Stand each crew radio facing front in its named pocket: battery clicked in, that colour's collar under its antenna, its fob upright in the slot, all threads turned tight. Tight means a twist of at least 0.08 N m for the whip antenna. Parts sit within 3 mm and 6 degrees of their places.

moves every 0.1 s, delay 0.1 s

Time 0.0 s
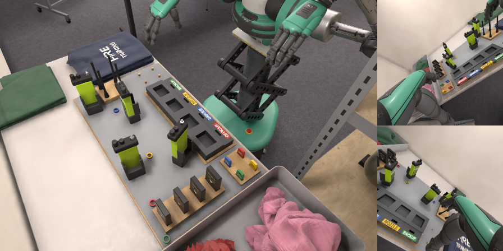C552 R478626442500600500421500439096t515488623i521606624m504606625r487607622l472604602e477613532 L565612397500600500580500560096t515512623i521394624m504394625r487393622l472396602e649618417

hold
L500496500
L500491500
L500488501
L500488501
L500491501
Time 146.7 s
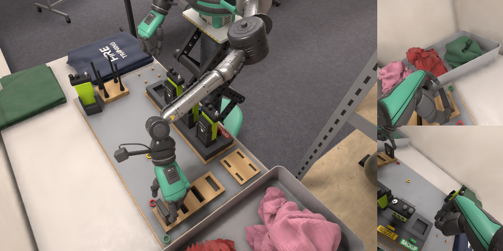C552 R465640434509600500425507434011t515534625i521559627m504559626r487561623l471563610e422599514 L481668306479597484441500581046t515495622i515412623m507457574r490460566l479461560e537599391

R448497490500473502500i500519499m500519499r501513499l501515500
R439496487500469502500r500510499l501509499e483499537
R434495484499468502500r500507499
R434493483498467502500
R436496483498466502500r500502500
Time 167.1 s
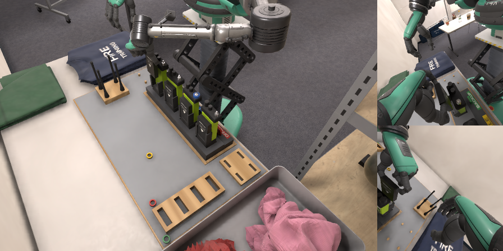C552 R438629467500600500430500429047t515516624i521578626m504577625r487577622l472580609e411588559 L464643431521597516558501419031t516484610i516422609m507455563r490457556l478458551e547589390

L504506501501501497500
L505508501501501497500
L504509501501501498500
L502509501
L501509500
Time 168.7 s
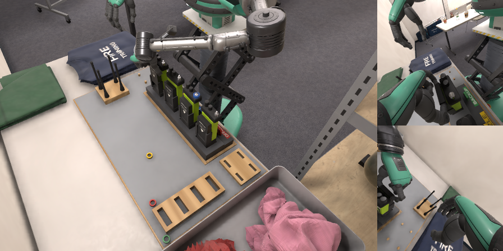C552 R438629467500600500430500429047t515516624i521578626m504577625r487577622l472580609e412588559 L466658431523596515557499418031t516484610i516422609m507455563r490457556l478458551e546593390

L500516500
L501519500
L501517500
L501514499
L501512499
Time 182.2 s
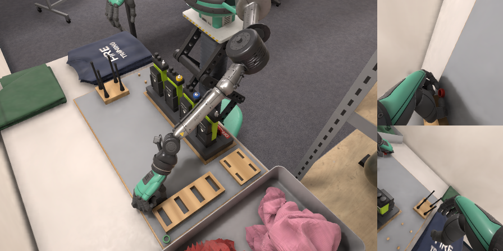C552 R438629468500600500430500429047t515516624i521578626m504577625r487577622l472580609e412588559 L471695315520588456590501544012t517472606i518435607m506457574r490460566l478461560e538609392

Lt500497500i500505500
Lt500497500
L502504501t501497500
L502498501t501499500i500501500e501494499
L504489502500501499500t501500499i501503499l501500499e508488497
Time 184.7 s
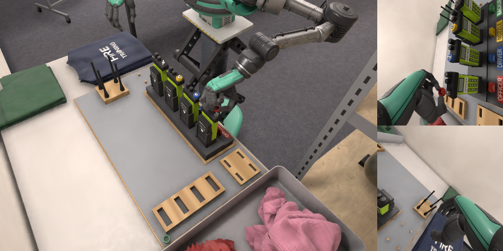C552 R438629467500600500430500429047t515516624i521578626m504577625r487577622l472580609e412588559 L518645368496587451600500492007t517468606i518438608m507455563r490457556l478458551e613611433

Lm500501503r500501503l501501502
hold
hold
L500500498502500500500
L500500496504500500500
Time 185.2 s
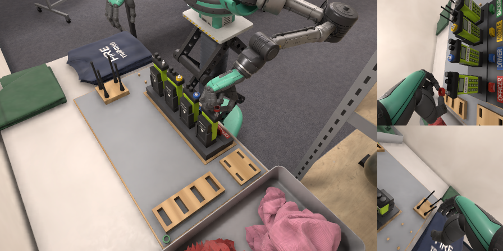C552 R438629467500600500430500429047t515516624i521578626m504577625r487577622l472580609e412588559 L518645368496588452600500492007t517468606i518438608m506456566r490458559l479459553e613610433

L500502496
L500506498
L500509500501500500500
L500509500
L500508500
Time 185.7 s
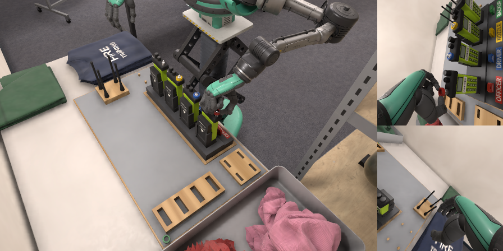C552 R438629467500600500430500429047t515516624i521578626m504577625r487577622l472580609e412588559 L518648367496589455600501492007t517468606i518438608m506456566r490458559l479459553e613610432

L500507500
L500504500
hold
hold
Li500502499l500500501
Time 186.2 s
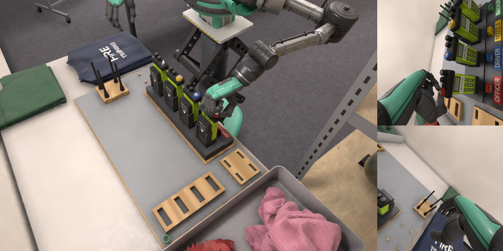C552 R438629467500600500430500429047t515516624i521578626m504577625r487577622l472580609e412588559 L518650367496589455600501492007t517468606i518438608m506456566r490458559l479459553e613610432

Lt500499500i500501500l500500501
Lt500501500i500499500l500500499
Lt500502500i500499500l500500499
Lt500502500i500498500
L500498500t500503500i500498499
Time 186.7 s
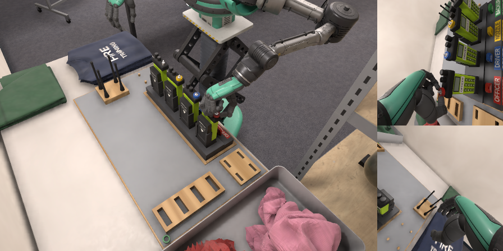C552 R438629467500600500430500429047t515516624i521578626m504577625r487577622l472580609e412588559 L518650367496589455600501492009t517470606i518436608m506456566r490458559l478459553e613610432

L500492500t499505500i499495500m500500501r500500501l501500501
L500484499t499505501i499494500m500500504r500502503l500500502
L498474492t500504500m500500506r500501505e494500490
L497466486m500500506r500501505l500500502e492499485
L497463486r500500502e490498483
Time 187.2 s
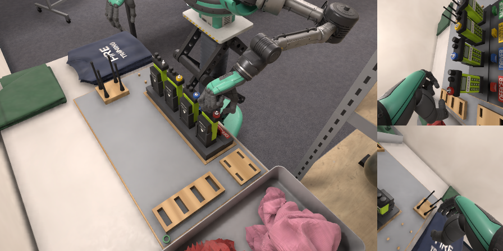C552 R438629467500600500430500429047t515516624i521578626m504577625r487577622l472580609e412588559 L518640364496589455600501492019t517476607i517430608m506456572r490460564l478460555e611609428

L498465491r500500502l500500502
L501478504m500500501
L503492516l500500502
L503503516
L502508509
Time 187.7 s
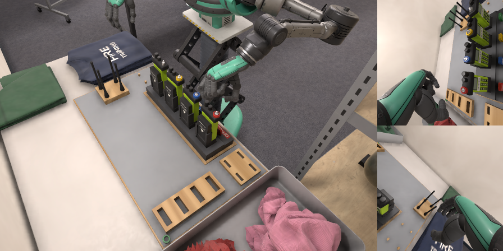C552 R438629467500600500430500429047t515516624i521578626m504577625r487577622l472580609e412588559 L518631366496589455600501492019t517477606i517429608m506456574r490460566l478460558e611609428

L501507503
Ll501501501
hold
hold
Ll500501501 B500501499
B498504490
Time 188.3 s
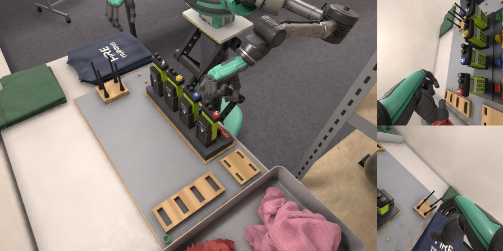C552 R438629467500600500430500429047t515516624i521578626m504577625r487577622l472580609e412588559 L518633367496589455600501492019t517477606i517429608m506456574r490460566l479461559e611609429

B496511473
B493519454
B492526441
B491528436
B491527439
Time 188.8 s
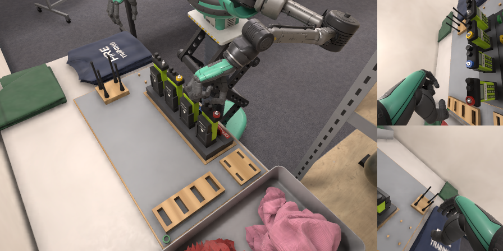C552 R439629474500600500421500439047t515516624i521578626m504577625r487577622l472580609e429588570 L505633364490589456598501479019t517477606i517429608m506456574r490460566l478461560e605609409

B493522449
B495514465
B498506484
hold
hold
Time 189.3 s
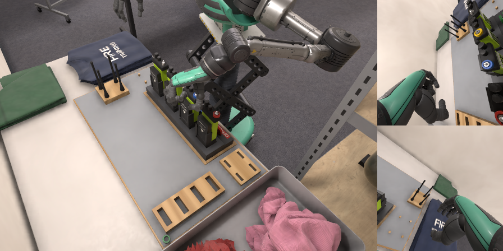C552 R442629480500600500413500450047t515516624i521578626m504577625r487577622l472580609e441588576 L493633362484589458594501466019t517477606i517429608m506456574r490460566l478461560e599609397

hold
hold
hold
L499504495500497500500t500501500i500499499
L497508490499494500500
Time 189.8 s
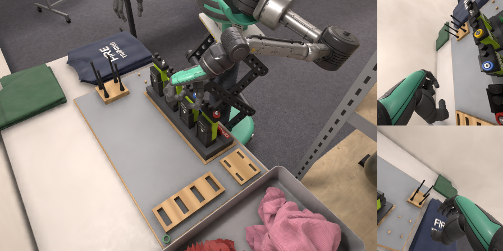C552 R442629480500600500414500450047t515516624i521578626m504577625r487577622l472580609e441588576 L493633362484589458594501466019t517477606i517429608m506456574r490460566l478461560e599609397

L495518478499492500500i500499500
L493527466499491500500
L492535455499492501500e487497488
L491539449499493501500e483497485
L490540446499494501500e478496482
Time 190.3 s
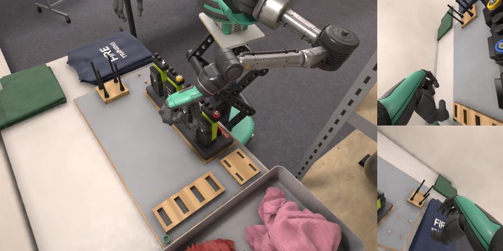C552 R442629480500600500414500450047t515516624i521578626m504577625r487577622l472580609e441588576 L490646346490589455598501480021t517477606i517428608m506456574r490460566l478461560e594607392

L490541447499494500500e474493480
L489541447499494500500e469492479
L488542448499494501500
L488542448499494501500
L489542449499494500500
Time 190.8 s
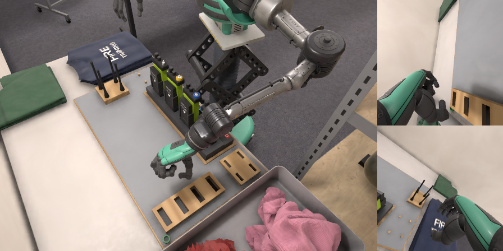C552 R442629480500600500414500450047t515516624i521578626m504577625r487577622l472580609e441588576 L485668319495589454600500490021t517477606i517428608m506456574r490460566l478461560e576602380

L489539451498493500500e441488482
L490536454498492500500
L491533461498492500500e448516495
L492527469498493501500e460527500
L497525478499492501500e471528503
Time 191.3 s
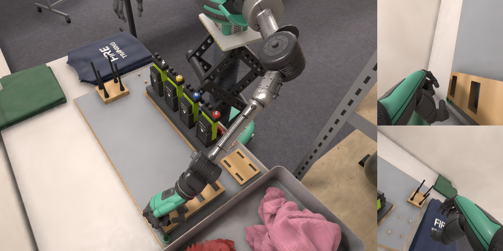C552 R441629480500600500414500450047t515516624i521578626m504577625r487577622l472580609e441588576 L481684296501588452600500502021t517477606i517428608m506456574r490460566l478461560e550603374

L499520488499493500500e482520503
L498506495
hold
hold
L500499500
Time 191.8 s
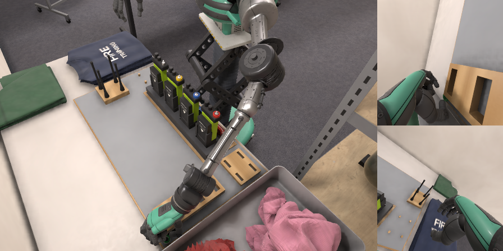C552 R442629480500600500414500450047t515516624i521578626m504577625r487577622l472580609e441588576 L480691291505587452600500509021t517477606i517428608m506456574r490460566l478461560e545608375

hold
hold
hold
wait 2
L499500501
L499501501
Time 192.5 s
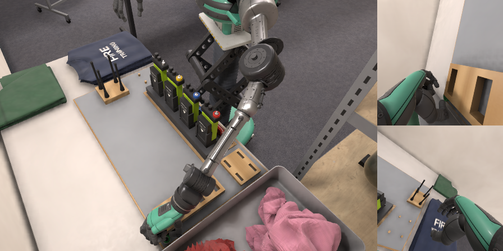C552 R442629480500600500414500450047t515516624i521578626m504577625r487577622l472580609e441588576 L480691291505587451600500509021t517477606i517428608m506456574r490460566l478461560e545608375

hold
hold
hold
L504504498501499500500
L506510495t500497500i500503500
L505513495t500495500i500505500
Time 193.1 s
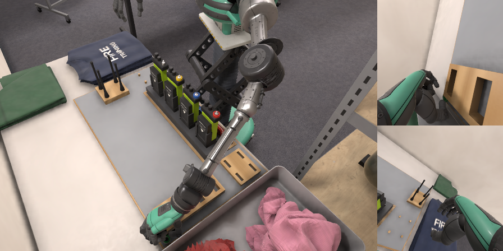C552 R442629480500600500414500450047t515516624i521578626m504577625r487577622l472580609e441588576 L481693291505588452600500510020t517477606i517428608m506456574r490460566l478461560e543610375

L503512497i500505500
L501507499i501505500
L501504500i500501500
Lt501499500i500500499
L500503500500500500500t501497501
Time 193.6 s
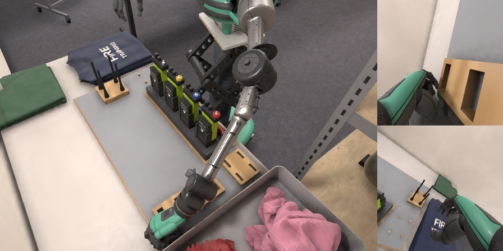C552 R442629480500600500414500450047t515516624i521578626m504577625r487577622l472580609e441588576 L482696290505588452599500510014t516473606i517432608m506456574r490460566l478461560e541614376

Lt501497501
Lt501497501
Lt501497501i500501500
L499502500e504505501
L499496500
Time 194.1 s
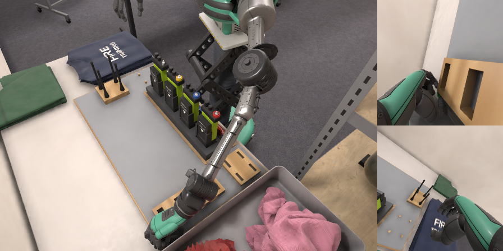C552 R442629480500600500414500450047t515516624i521578626m504577625r487577622l472580609e441588576 L482696290505588452599500510013t516471606i517431608m506456574r490460566l478461560e542614376

L499487502
L497473509500502501500t501498500
L497462519500505501500
L497459536500509500500
L496461550500512500500t500499500
